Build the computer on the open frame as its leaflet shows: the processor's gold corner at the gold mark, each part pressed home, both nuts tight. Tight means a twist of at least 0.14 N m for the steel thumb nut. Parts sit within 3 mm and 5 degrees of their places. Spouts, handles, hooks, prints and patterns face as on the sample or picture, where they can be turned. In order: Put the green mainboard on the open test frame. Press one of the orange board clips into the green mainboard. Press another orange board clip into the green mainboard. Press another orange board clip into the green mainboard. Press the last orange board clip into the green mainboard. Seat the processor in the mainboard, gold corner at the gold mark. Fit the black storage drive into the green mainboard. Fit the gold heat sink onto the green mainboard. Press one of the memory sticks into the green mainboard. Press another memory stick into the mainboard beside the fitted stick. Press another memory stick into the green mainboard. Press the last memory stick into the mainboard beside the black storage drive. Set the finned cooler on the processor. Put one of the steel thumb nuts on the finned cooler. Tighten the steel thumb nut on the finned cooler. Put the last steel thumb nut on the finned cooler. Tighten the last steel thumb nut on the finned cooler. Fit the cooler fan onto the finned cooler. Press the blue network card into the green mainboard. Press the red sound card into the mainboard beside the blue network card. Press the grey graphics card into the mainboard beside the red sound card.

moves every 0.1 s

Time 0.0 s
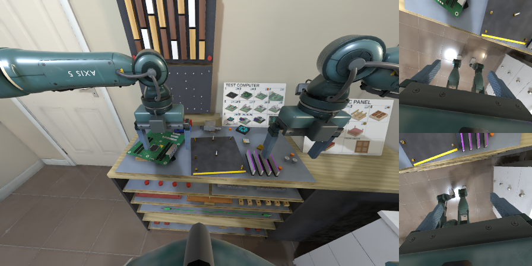C538 R556566307500600500600500500110e621522270 L475572323501600500600499500110e405516296 E500538

hold
B502498499
B505492498
B510485495
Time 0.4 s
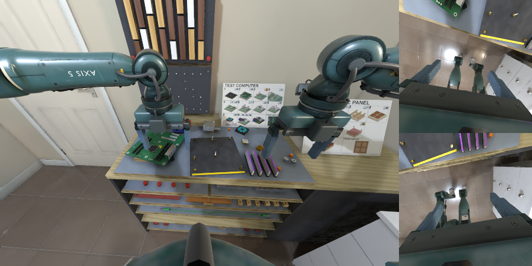C538 R556566307501600500600499500110e621522270 L475572323501600501600499500110e405516296 E500538

B516477493
B520472491
B522469491
B522467490
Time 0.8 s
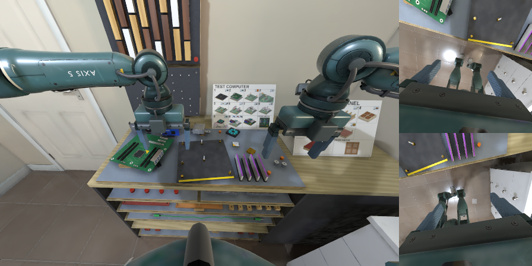C538 R556566307500600500600500500110e619522269 L475572323501600500600499500110e403516295 E500538

B522468490
B520470491
B517475492
B513482494
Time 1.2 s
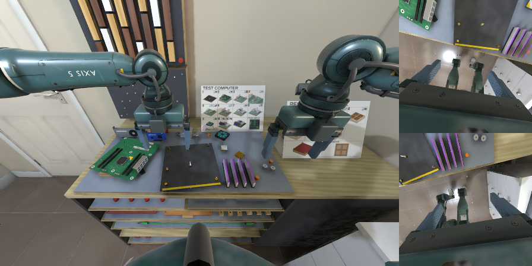C538 R556566307500600500600500500110e619522269 L475572323501600500600499500110e404516295 E500538

B508489496
hold
hold
hold
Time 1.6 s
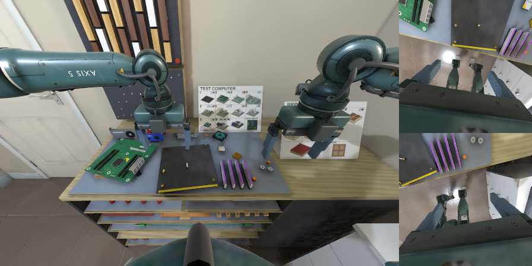C538 R556566307500600500600500500110e621522270 L475572323501600500600499500110e405516297 E500538

hold
hold
hold
hold
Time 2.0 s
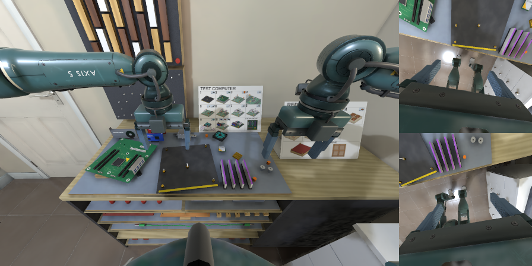C538 R556566307500600500600500500110e621522270 L475572323501600500600499500110e405516296 E500538

L500500500500478500500
L500500500500455500500
L500500500500447500500e502489496
L500500500500446500500
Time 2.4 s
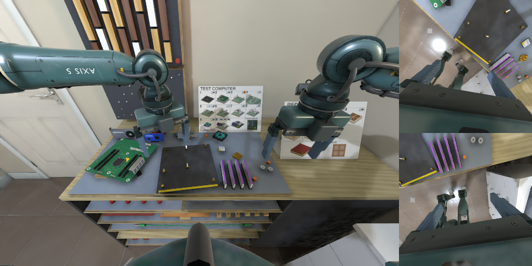C538 R556566307500600500600500500110e621522270 L475572323501600500581499559110e406513295 E500538

L500500500500446500500
L500500500500447500500
L500500500500446500500e503488495
L499500500500450500460
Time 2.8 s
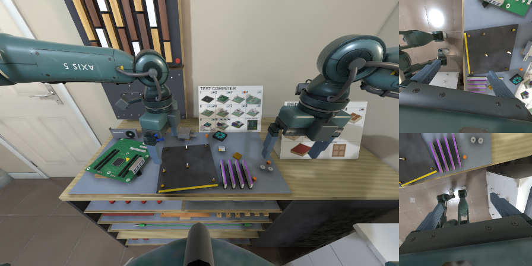C538 R556566307500600500600500500110e621522270 L475571323501600500514500599110e407509294 E500538

L497502502500467500460
L494506505500484500460
L487512509500489500460
L482518512500487500460
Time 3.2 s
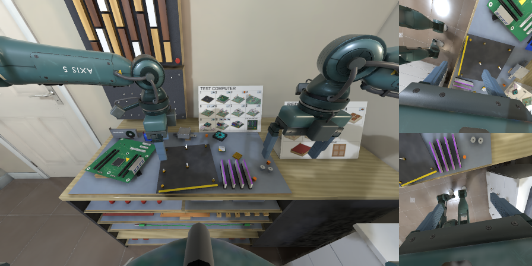C538 R556566307500600500600500500110e621522270 L471575326501600500485500599077e405509293 E500538

L478521514500484500460
L477522515500483500468
L476523516501482500500
L476523516500482500500e491508498
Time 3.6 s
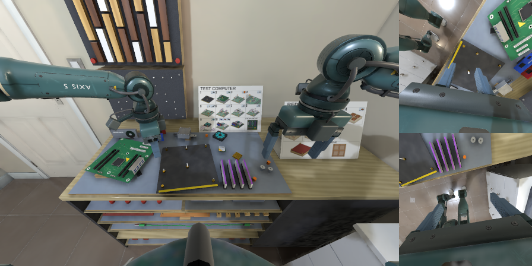C538 R556566307500600500600500500110e621522270 L461585332501600500460500592041e400514292 E500538

L476522516500483500500
L477522516500483500500
L477523516500482500500
L477523516501482500500
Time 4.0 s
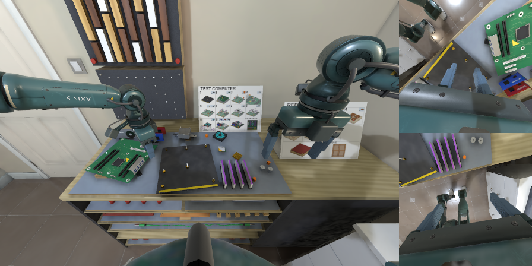C538 R556566307500600500600500500110e621522270 L451595339501600500437501578040e397518292 E500538

L477523516501483501500
L476523516500483501500
L477523516500482500500
L477522516500482500500
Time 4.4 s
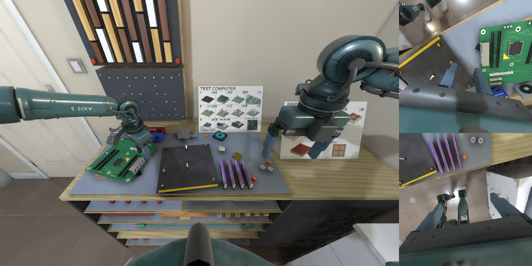C538 R556566307500600500600500500110e621522270 L440605346500600500419500558040e395524293 E500538

L477522516500483500500
L477522516501483500500e496520502
L478522515501483500500
L480520513500485500500
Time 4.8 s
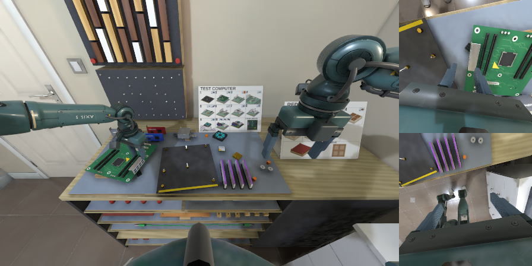C538 R556566307500600500600500500110e621522270 L430615353500600500407500536040e394531294 E500538

L486514510500489500500
L492508506500493500500
L496503503
L499501501
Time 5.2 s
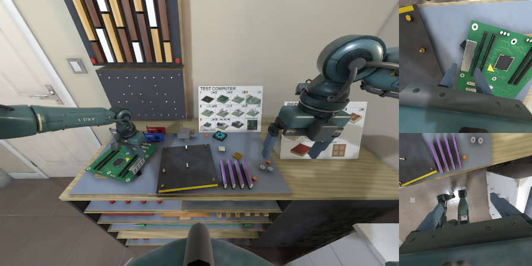C538 R556566307500600500600500500110e621522270 L427618355500600500404500528040e395534295 E500538

hold
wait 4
L499503500
L499508499
L498513499
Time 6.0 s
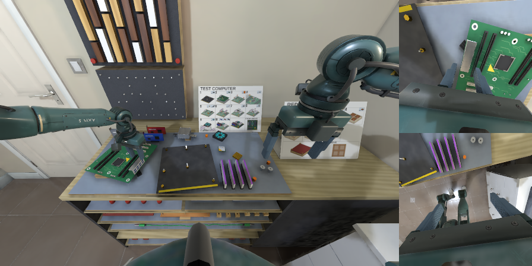C538 R556566307500600500600500500110e621522270 L427620355500600500404500528040e395535295 E500538

L498516499501500500500
L499518499
L500516500
L501513500
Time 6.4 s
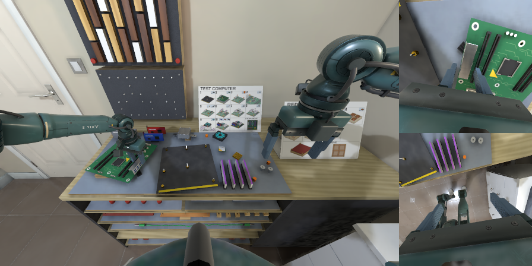C538 R556566307500600500600500500110e621522270 L426627355500600501404500528040e395538295 E500538

L500510500
L500505500
hold
hold
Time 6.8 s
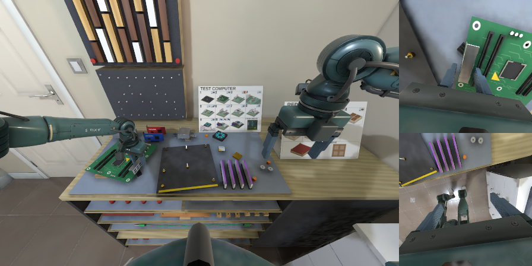C538 R556566307500600500600500500110e621522270 L426629355500600501404500528040e396540296 E500538

L500500500500500500460
hold
hold
hold
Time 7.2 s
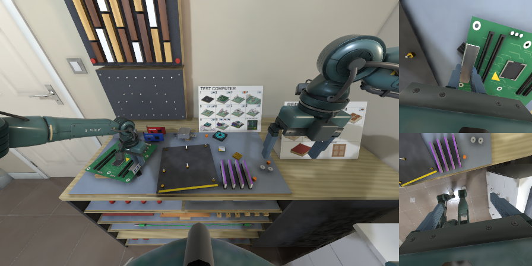C538 R556566307500600500600500500110e621522270 L426629355500600501404500528022e396540296 E500538

hold
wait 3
L500494500
L500487500
L500474501
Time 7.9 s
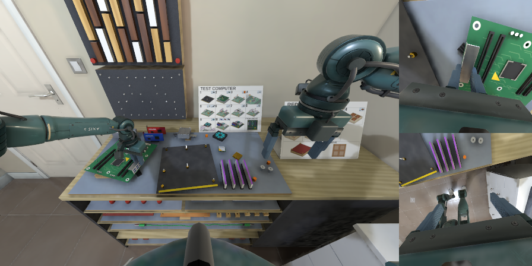C538 R556566307500600500600500500110e621522270 L426627354501600500404501528021e395539295 E500538

L500464500501501502500
L502463496501505502500
L504470491500509502500e495482493
L506481487500513501500e495488494
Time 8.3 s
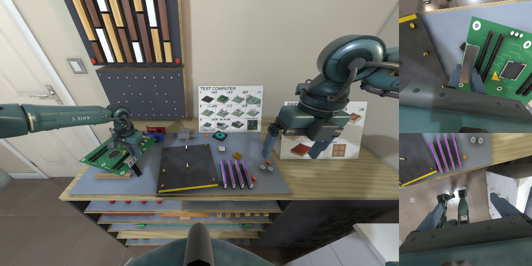C538 R556566307500600500600500500110e621522270 L427614352501600500406500534021e392532292 E500538

L508491485501517501500e495492494
L508497484501518501500
L506498485500518502500
L505498486500518502500
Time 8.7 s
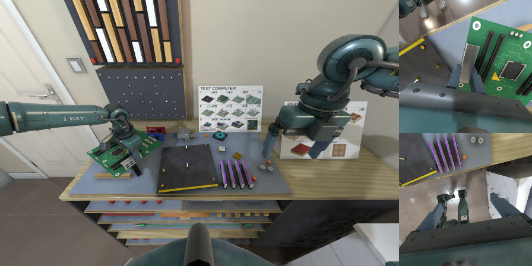C538 R556566307500600500600500500110e621522270 L431612346500600500418500558021e390530290 E500538

L505499487501518501500
L505499488501517501500
L504499489501517501500
L503498490501518501500
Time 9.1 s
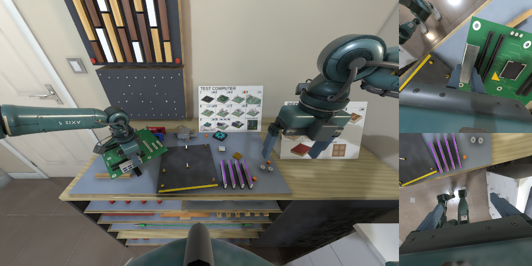C538 R556566307500600500600500500110e621522270 L433612340500600500437500578021e388530288 E500538

L502498491501517501500
L501499492501517501500
L502499493501518501500e497499497
L502499495501518501500e499496498
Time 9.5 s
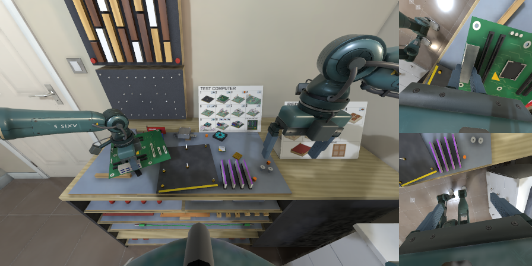C538 R556566307500600500600500500110e621522270 L434612337499600500461500592021e386530286 E500538

L502498496501517500500
L501499497501517500500
L501498498502517500500
L501499500502518500500
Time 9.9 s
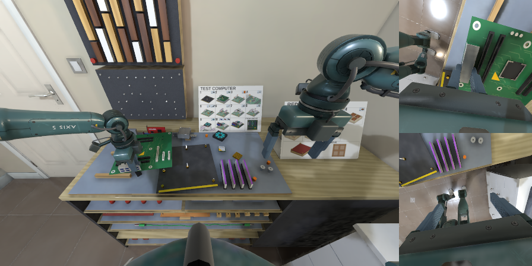C538 R556566307500600500600500500110e621522270 L434612335500600500487500599021e386530286 E500538

L501498501502518500500
L501499502501517501500
L502499503501518500500
L503498505501518500500
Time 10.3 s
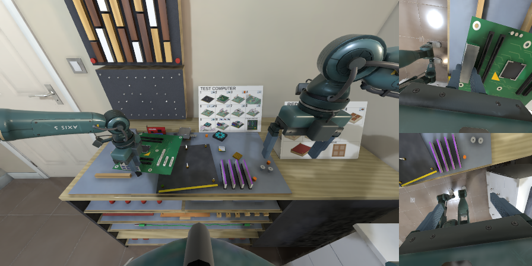C538 R556566307500600500600500500110e621522270 L435612336499600500515500599021e386531286 E500538

L503498506502517500500
L504498506502517500500e505499505
L504499507501518499500e506499506
L505498509501518499500e506500506
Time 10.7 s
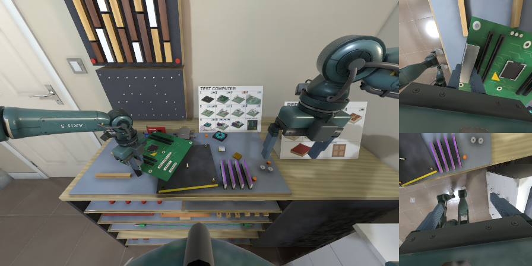C538 R556566307500600500600500500110e621522270 L436613339499600500542500591021e388531289 E500538

L506499509502517499500e506502506
L507498510502517499500e507502507
L507498511501517499500e509500508
L508498513501518499500e510501509
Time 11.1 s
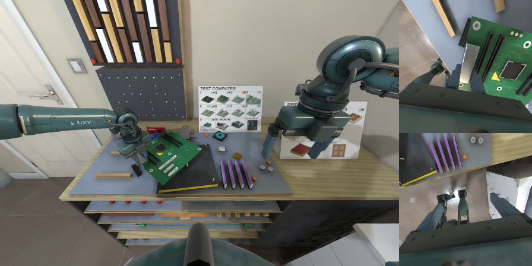C538 R556566307500600500600500500110e621522270 L439613343499600500564500577021e392531292 E500538

L509498513502518499500
L511498513502518499500
L512499513501518499500
L513500514501517499500
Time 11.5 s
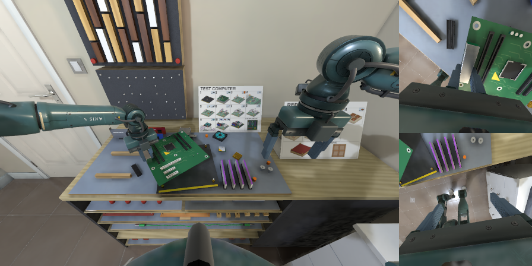C538 R556566307500600500600500500110e621522270 L443613348499600501583500556021e397532296 E500538

L514502515501517498500
L515505515501518498500
L516507516501518499500
L518510515501517499500
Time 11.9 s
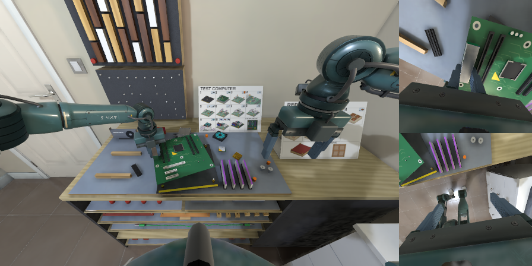C538 R556566307501600500600499500110e621522270 L449615355500600501595500531021e404536301 E500538

L517512514501516499500
L513510511501512499500
L509506507500508499500
hold
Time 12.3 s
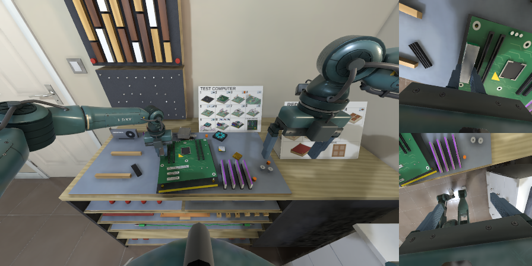C538 R556566307500600500600500500110e621522270 L455620360499600501599501513021e412540305 E500538

L502500500500501498500
hold
hold
hold
hold
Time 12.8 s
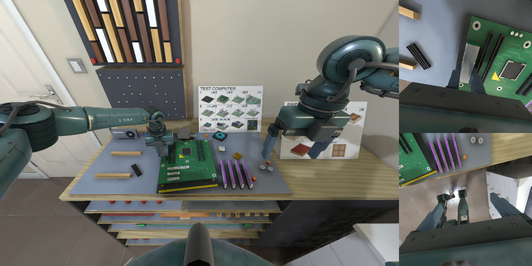C538 R556566307500600500600500500110e621522270 L455621360499600501599500512021e412540305 E500538

L500498500499500498500
hold
hold
hold
L501501499
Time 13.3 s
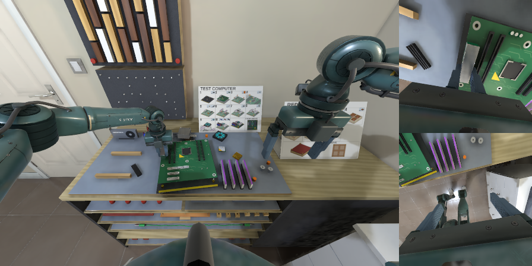C538 R556566307500600500600500500110e621522270 L455621360500600500599500512021e412540305 E500538

L500505499
L500508499
L500508500
L501508500
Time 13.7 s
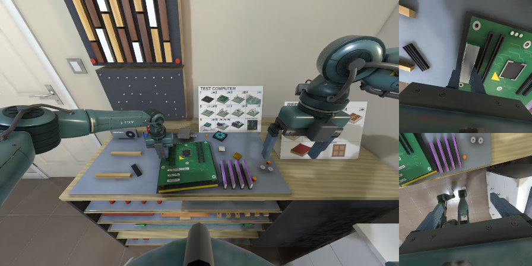C538 R556566307500600500600500500110e621522270 L455624360500600500599500512021e412542305 E500538

L501508500
L501507500
L501507500
L501507500
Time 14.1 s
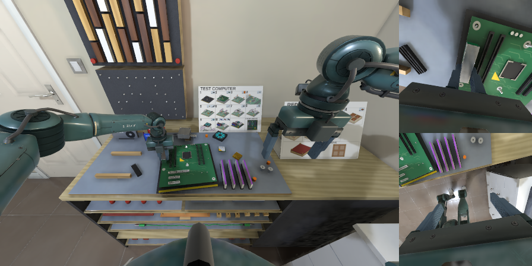C538 R556566307500600500600500500110e621522270 L455628360500600500599500512021e413545305 E500538

L501506500
hold
L500501499
hold
hold
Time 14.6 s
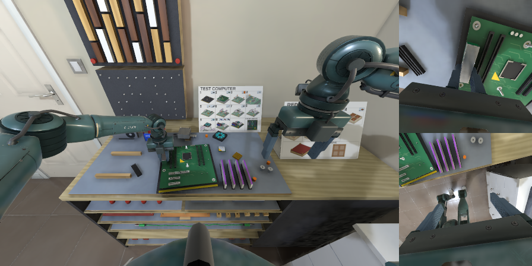C538 R556566307500600500600500500110e621522270 L455630360500600500599500512021e413546306 E500538

hold
L500501500500500500510
L500501500500500500509
L500500500
hold
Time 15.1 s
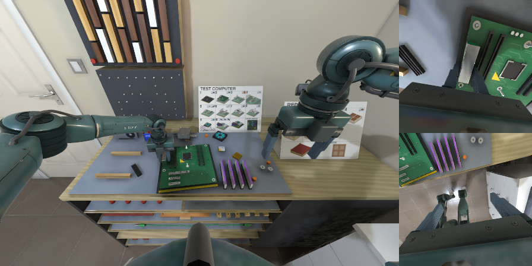C538 R556566307500600500600500500110e621522270 L455630360500600500599500512030e414546306 E500538

hold
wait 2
L500496500
L500490500
Re500500500 L500480500e497485499
